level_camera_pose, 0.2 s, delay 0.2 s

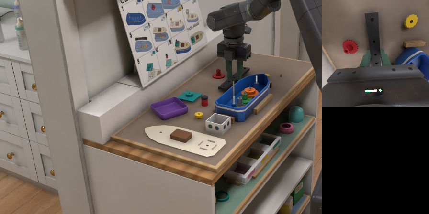R 198 815 1735, 0 100 0, 83 0 -56, 27. Base. Camera 857, -4 47 88, 100 8 0
R549704684500600500583500444027 B500500500

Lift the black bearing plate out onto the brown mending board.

R549707684500600500582500443000
